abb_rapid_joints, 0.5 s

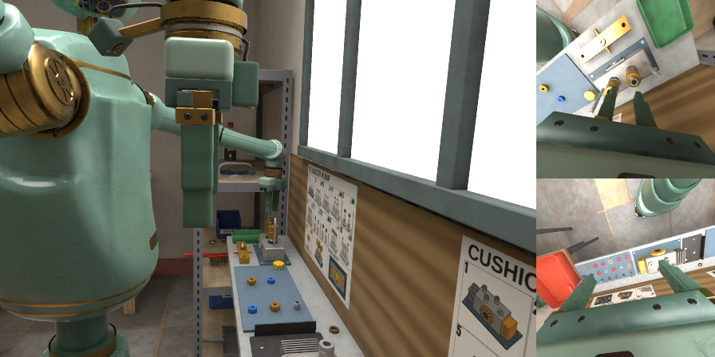R joints 17 137 -17 130 150 -77 39, 276 -401 414, 0 0 -100, 0 100 0, 110. L joints 67 67 -77 68 111 -90 -15, 453 544 164, 0 0 -100, 67 74 0, 29. Torso joints 435. Base. Camera 299 -715 480, 11 98 -16, 99 -10 3
T_ROB_R: MoveAbsJ [17.2,136.6,-17.0,130.0,150.0,-76.5,39.5], vmax, fine, tool0;
T_ROB_R: g_MoveTo 110.0;
T_ROB_L: MoveAbsJ [66.9,67.1,-77.5,68.4,111.3,-90.0,-14.9], vmax, fine, tool0;
T_ROB_L: g_MoveTo 29.2;
Set_torso [435.2];
Set_base [0.0,0.0,0.0];

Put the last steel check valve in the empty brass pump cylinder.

T_ROB_L: MoveAbsJ [68.7,64.1,-79.1,87.0,108.3,-93.8,9.1], vmax, fine, tool0;
Set_base [-0.1,-0.1,0.0];
